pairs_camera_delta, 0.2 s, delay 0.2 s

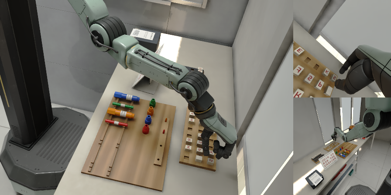R 218 182 943, -17 85 51, 96 25 -10, 9, tips 20 36 149, 21 76 150, 8 52 90, -13 49 80. Base. Camera 805, 11 -74 -67

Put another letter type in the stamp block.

position x=-1 y=+11 z=+11 rotation rx=-0.6 ry=+0.1 rz=-0.3 grip=+1 thumb thumb_x=+0 thumb_y=+0 thumb_z=+0 index index_x=+0 index_y=+0 index_z=+1 middle middle_x=+0 middle_y=+0 middle_z=+0 ring ring_x=+0 ring_y=+0 ring_z=+0 | base forward=+0 left=+0 turn_left=+0.0
